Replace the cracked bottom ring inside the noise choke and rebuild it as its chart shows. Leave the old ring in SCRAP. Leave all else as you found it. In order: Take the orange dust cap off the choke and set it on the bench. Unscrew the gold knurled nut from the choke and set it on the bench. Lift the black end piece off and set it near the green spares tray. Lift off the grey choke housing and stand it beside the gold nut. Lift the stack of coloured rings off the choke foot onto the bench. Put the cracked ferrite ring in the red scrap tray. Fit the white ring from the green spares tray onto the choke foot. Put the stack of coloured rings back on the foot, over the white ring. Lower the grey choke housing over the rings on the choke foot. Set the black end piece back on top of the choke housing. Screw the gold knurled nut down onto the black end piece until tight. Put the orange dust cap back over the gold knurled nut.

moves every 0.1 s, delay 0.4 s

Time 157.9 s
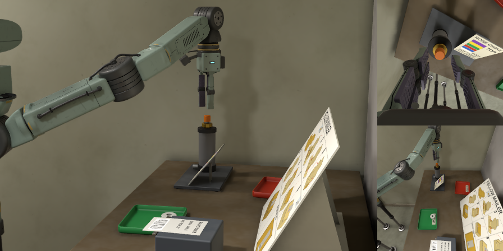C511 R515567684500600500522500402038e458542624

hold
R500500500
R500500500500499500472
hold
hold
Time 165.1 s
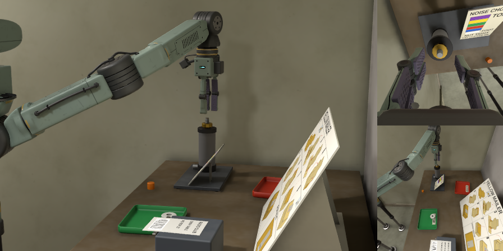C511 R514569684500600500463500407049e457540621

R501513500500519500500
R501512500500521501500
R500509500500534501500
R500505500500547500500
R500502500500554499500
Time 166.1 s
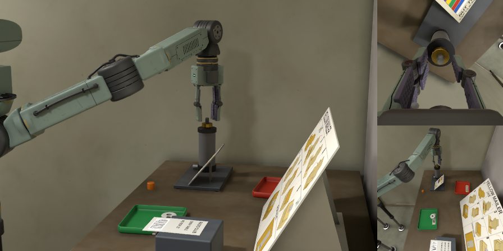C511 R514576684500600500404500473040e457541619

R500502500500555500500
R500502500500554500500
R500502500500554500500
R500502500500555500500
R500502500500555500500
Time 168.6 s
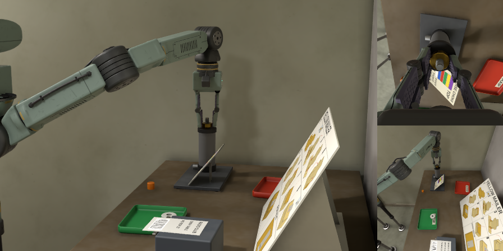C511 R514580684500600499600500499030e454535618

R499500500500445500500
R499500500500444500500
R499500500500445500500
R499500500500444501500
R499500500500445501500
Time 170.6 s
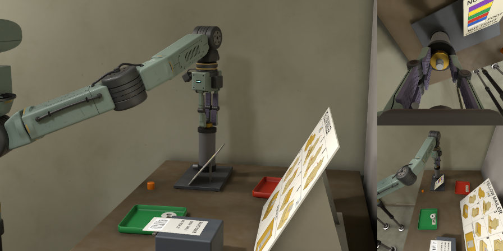C511 R514580684500600500448500414030e460547617

R501500501500449500500
R501500501500467500500
R501500501500488500500
hold
hold
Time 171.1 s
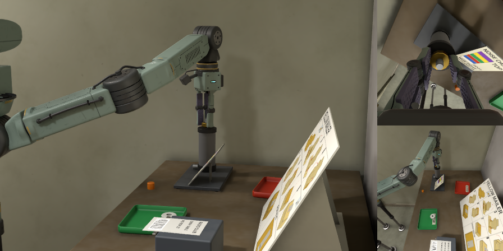C511 R514580684500600500548500412030e460549617

R500500500500500500500
hold
hold
hold
R500500500500500500511
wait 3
R500500500500502500500
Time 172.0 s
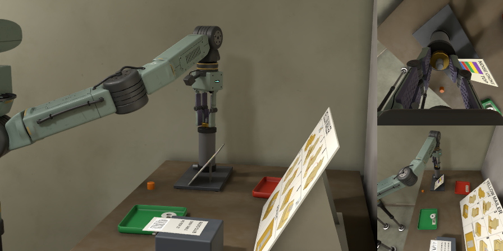C511 R514580684500600500564500424030e460549618

R500500501500520500500
R500500501500541500500
R500500501500552500500
R500500500500556500500
R500500500500555500500
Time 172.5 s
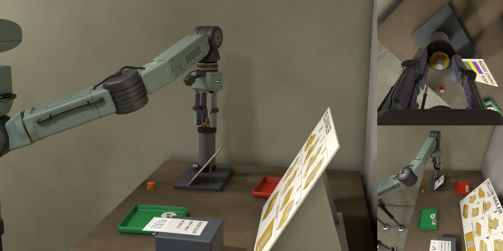C511 R514580683500600500564500423041e460549618

R500500500500556500500
R500500500500555500500
R500500500500555500500
R500500500500556500500
R500500500500556500500
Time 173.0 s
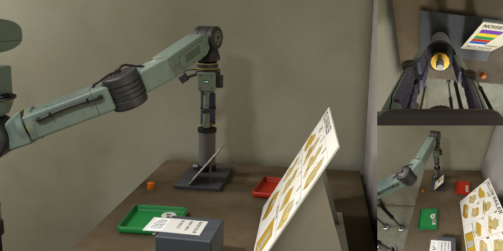C511 R514580684500600500477500403041e460547618

R500500500500556500500
R500500500500555500500
R500500500500555500500
R500500500500556500500
R500500500500556500500
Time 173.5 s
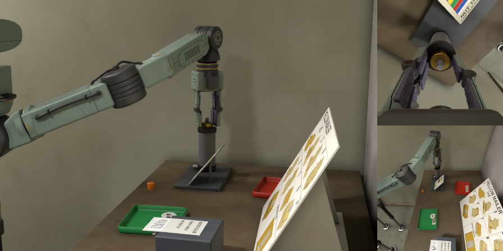C511 R514580684500600500404500471041e459545617

R500500500500555500500
R500500500500556500500
R500500500500555500500
R500500500500556500500
R500500500500556500500
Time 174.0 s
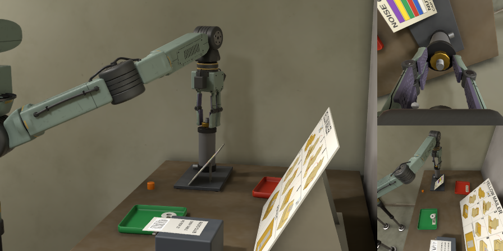C511 R514580684500600500427500568041e458543617

R500500500500555500500
R500500500499556500500
R500499500499555500500
R500499500500555500500
R500500500500555500500
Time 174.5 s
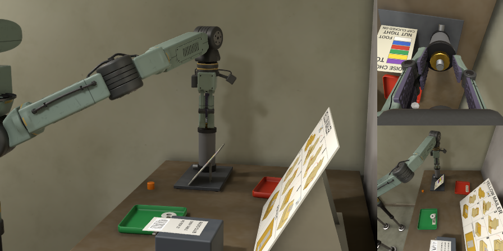C511 R514580684500600500522500598041e457540617

R500500500500555500500
R500500500500555499500
R500500500500554500480
R500500500500536500500
R500500500500514500500
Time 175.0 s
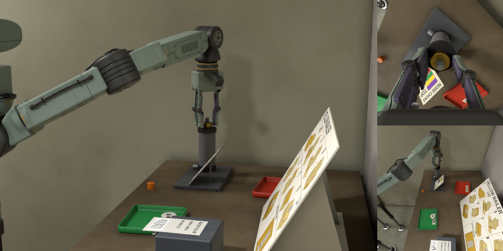C511 R514580684499600500595501530041e455536618

hold
R500500500500499500500
R500500500500482500500
R500500499500459500500
R500500499500447500500
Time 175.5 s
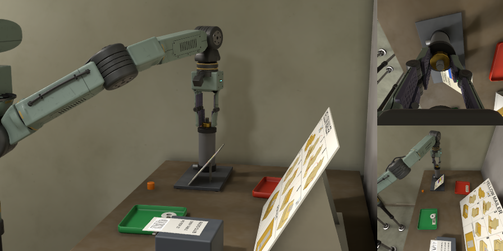C511 R514580684500600500591500458031e454534619

R500500499500444500500
R500500499500444500500
R500500499500445500500
R500500499500445500500
R500500499500444500500
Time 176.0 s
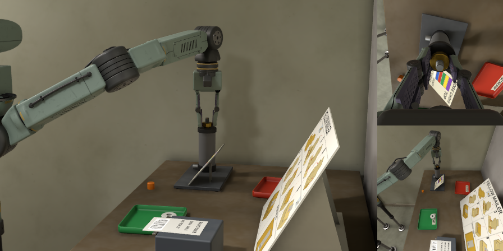C511 R514580684500600500600500506030e455536618

R501500499500445500500
R501500499500445500500
R501500499500444500500
R501500499500444500500
R501500500500444500500
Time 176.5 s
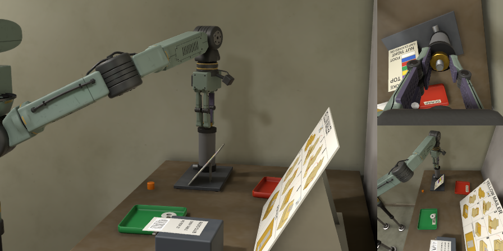C511 R514580684500600500545500589030e456539617

R501500500500445500500
R501500500500445499500
R501500500500444500500
R501500500500444500500
R501500500501443500500
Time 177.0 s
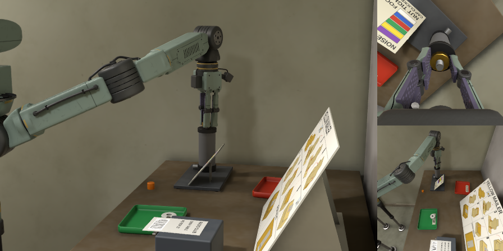C511 R514580684499600500445500584030e458543618

R501500501501444500500
R501500501500444500500
R501500501500444500500
R500500501500445500500
R500500501500445500500
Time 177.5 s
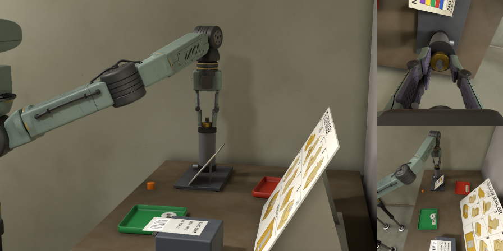C511 R514580684500600500400500495030e459545617

R500500501500445501500
R500500501500444501500
R500500500500444500500
R499500500500444500500
R499500500500447501500
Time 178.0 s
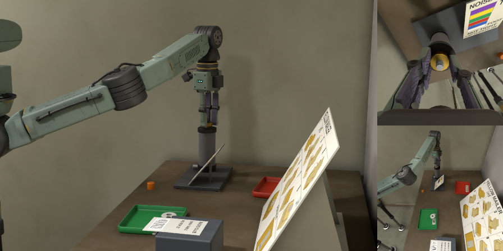C511 R514580684500600500454500411030e460547618

R499500500500463501500
hold
R499500500500497500500
hold
R499500500500501501511
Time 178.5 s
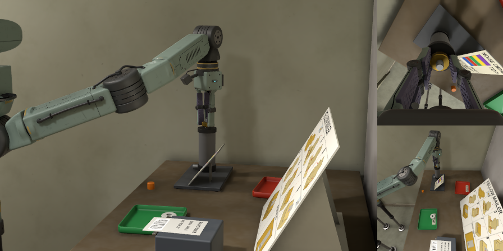C511 R514580684500600500554500416030e460549618

hold
R500500500500500500500
hold
R500500499500502500500
R500500499500519500500
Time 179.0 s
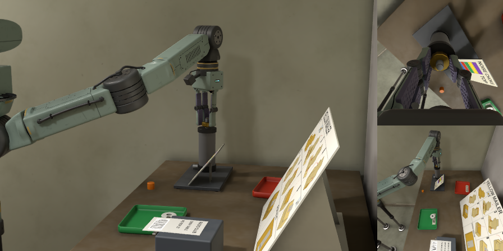C511 R514580684500600500564500423031e460549618

R500500500500541500500
R500500500500553500500
R500500500500556500500
R500500500500557500500
R500500500500556500500
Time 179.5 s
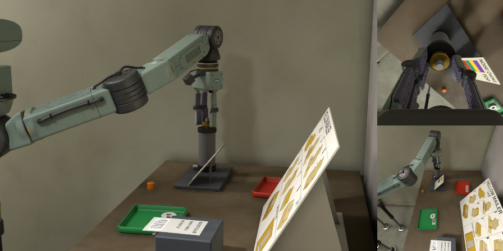C511 R514580684500600500555500417041e460549618

R500500500500555500500
R500500500500557500500
R500500500500557500500
R500500500500556500500
R500500500500555500500
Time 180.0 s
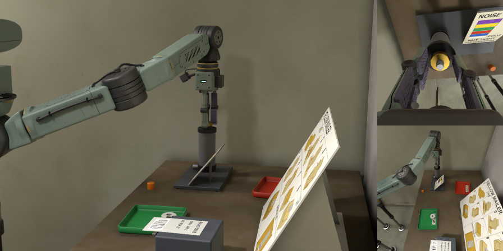C511 R514580684500600500459500409041e460547618

R500500500500556500500
R500500500500556500500
R500500500500556500500
R500500500500556500500
R500500500500555500500
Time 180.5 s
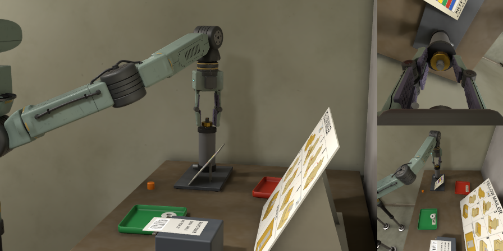C511 R514580684500600500400500491041e459545617

R500500500500555500500
R500500500500556500500
R500500500500555500500
R500499500499555500500
R500499500500556500500
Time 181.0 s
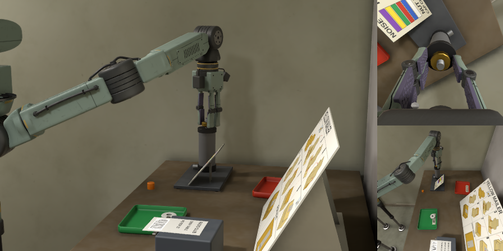C511 R514580684500600500442500581041e458542617

R500500501500555500500
R500500500500555500500
R500500500500556500500
R500500500500556500500
R500500500500555500500
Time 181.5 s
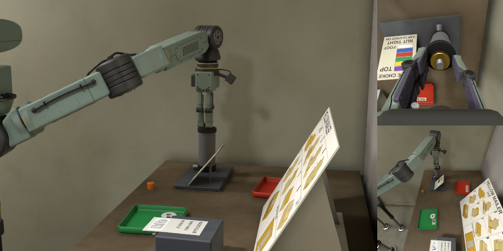C511 R514580684500600500542500591041e456539618

R500500500500556500500
R499500500500554500480
R500500500500537500500
hold
R500500500500502500500
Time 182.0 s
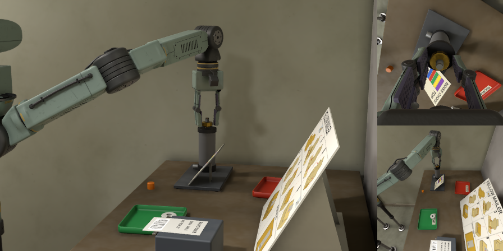C511 R514580684500600500600500509041e455536618

R500500500500499500500
R500500500500482500500
R500499500500459500500
R500499500500447500500
R500499500500444500500
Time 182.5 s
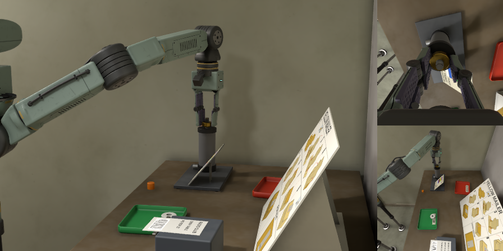C511 R514580684500600500591500458031e454534619

R500499500500444500500
R500499500500445500500
R500499500500444500500
R500499500500444500500
R500498499500445500500
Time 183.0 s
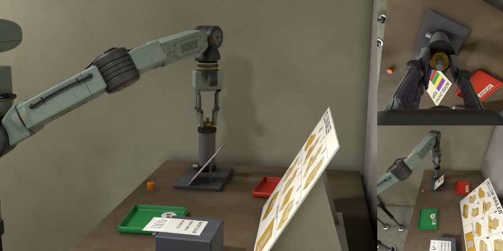C511 R514580684500600500596500527030e455536618

R500498499500444500500
R500498499500445500500
R500498499500444500500
R500498499500445500500
R500498499500444500500
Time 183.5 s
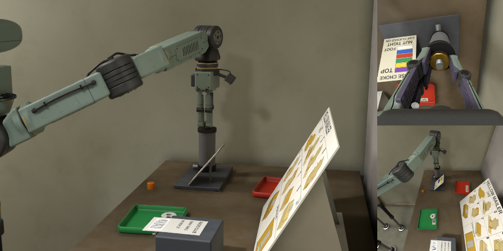C511 R514580684500600500525500597030e457540618

R500498499500445500500
R501498499500445500500
R501497499500445500500
R501497500500445500500
R501497500500444500500
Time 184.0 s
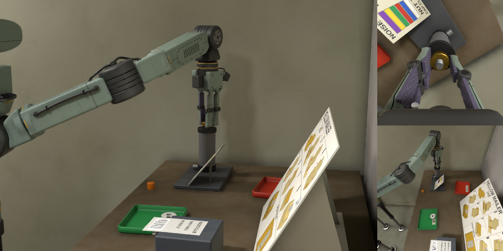C511 R514579684500600500429500570030e458543617

R501497500500444500500
R501497500500444500500
R500497500500444500500
R500497500500445500500
R500496500500444500500
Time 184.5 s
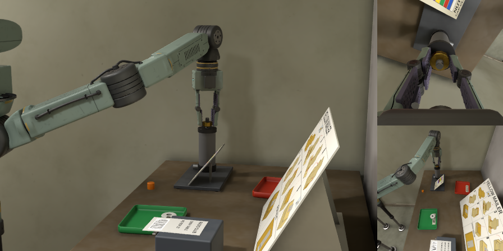C511 R514579684500600500403500475030e459545618

R500496500500444500500
R500496500500445500500
R500496501500444500500
R500496501500445500500
R500496501500463500500
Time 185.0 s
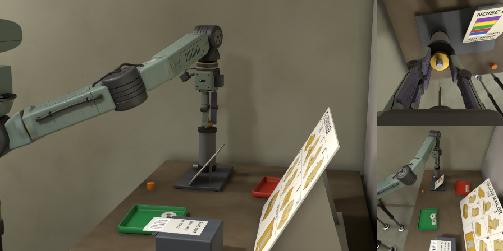C511 R514579684500600500474500403030e460547618

R499496500500484500500
hold
hold
R499499500
hold
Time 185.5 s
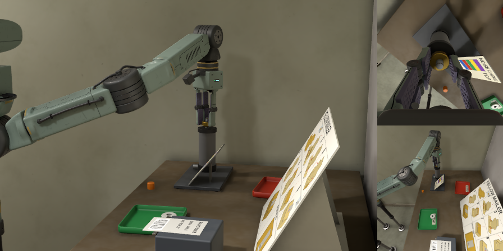C511 R514579684500600500562500421030e460549618

hold
hold
R500500500
hold
hold
hold
hold
R500500500500500500510
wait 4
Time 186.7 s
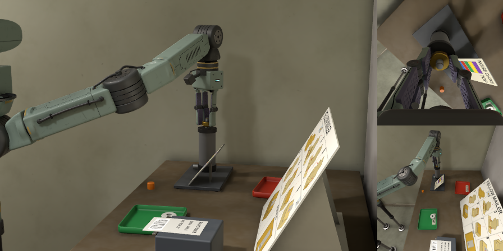C511 R514579684500600500564500423030e460549618

hold
R500499500500511500500
R499497500500532500500
R499497500500549500500
R500498500500554500500
R501500500500557500500
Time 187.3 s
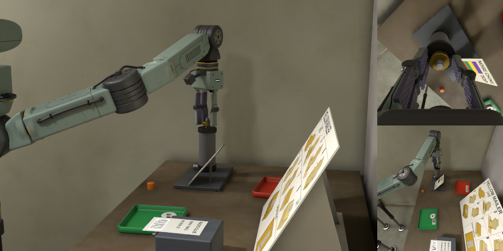C511 R514579684500600500564500423040e460549618

R500500501500556500500
R500500500500556500500
R500500500500556500500
R500501500500556500500
R500500500500556500500
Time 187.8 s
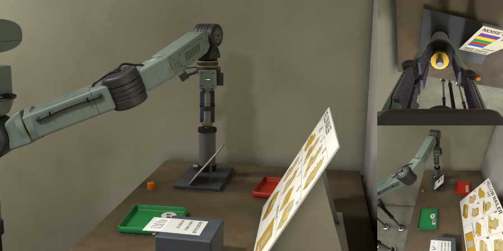C511 R514578684500600500486500401040e460547618

R500500500500556500500
R500500500500555500500
R500500500500555500500
R500500500500555500500
R500500500500556500500
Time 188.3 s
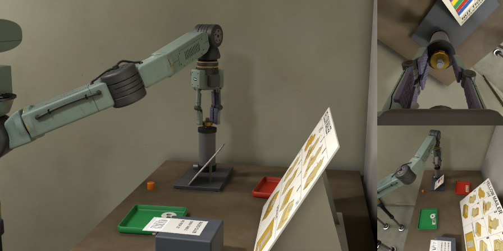C511 R514579684500600500407500463040e459545618

R500500500500556500500
R500501500500556500500
R500501500499556500500
R500500500499556500500
R500499500500556499500
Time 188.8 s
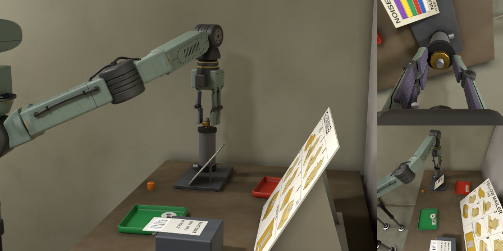C511 R514579684500600500421500561040e458543618

R500500500500556499500
R500501500500556500500
R500500500500556500500
R500500500500556500500
R499500500500555500500
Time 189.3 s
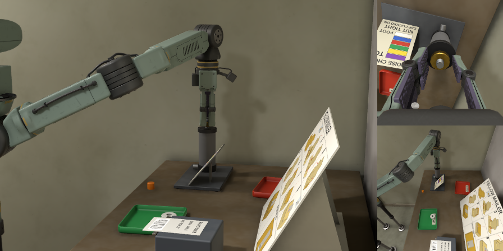C511 R514579684500600500513500599040e457540618

R500500500500555500500
R500500500500556500500
R500501500500556500500
R500500500500546500480
R500499500500522500500
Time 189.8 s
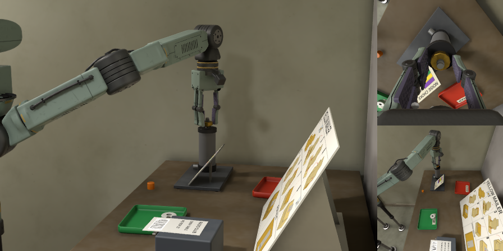C511 R514579684500600500592500538040e455537618

hold
R500501500500501500500
R500500500500490500500
R500500500500468500500
R500500500500451500500
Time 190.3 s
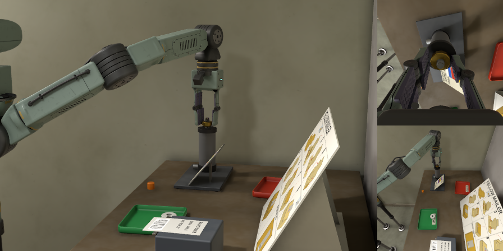C511 R514579684500600500591500458034e454534619

R500500500500445500500
R500500500500445500500
R500500500500445500500
R499500500500443500500
R499499500500444500500
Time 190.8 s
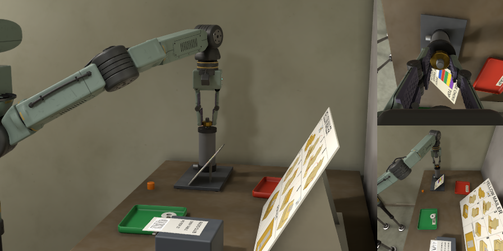C511 R514579684500600500600500498030e454535619

R499499500500443501500
R499499500500445501500
R499499500500444500500
R499499500500444500500
R499499500500444501500
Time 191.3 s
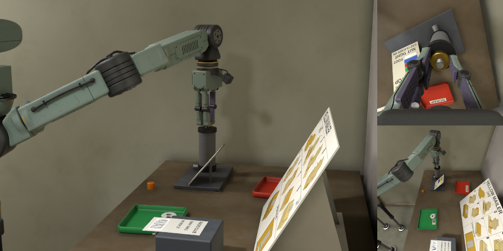C511 R514579684500600500552500585030e456539618

R499499500500445501500
R499499500500443500500
R499499500500443500500
R500499499500444500500
R500499500500445500500
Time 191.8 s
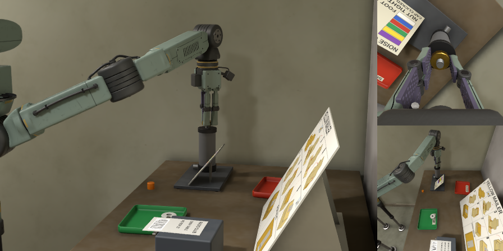C511 R514579684500600500453500588030e458542618

R500500500500445500500
R500500500500444500500
R500499500499445500500
R500499500500445500500
R500499500500445500500
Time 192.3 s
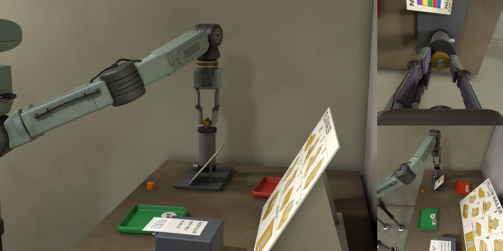C511 R514578684500600500400500504029e459544618

R500500499500445500500
R500500500500444500500
R500499500500445500500
R500499500500444500500
R500499500500445500500
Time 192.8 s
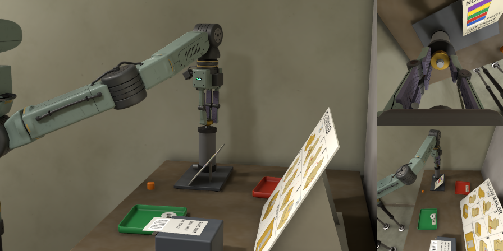C511 R514578684500600500447500415030e459546618

R500499500500455500500
R500499500500476500500
R500500500
hold
hold
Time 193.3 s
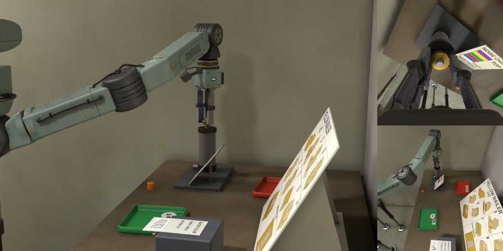C511 R514578684500600500546500411029e460548619

R500496500499500500500
R499493500
R499489501
R500487500
R500487500
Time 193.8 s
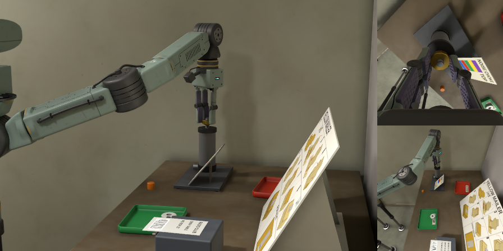C511 R514578684500600500564500423029e460548619

R500490500
R500494500
hold
hold
hold
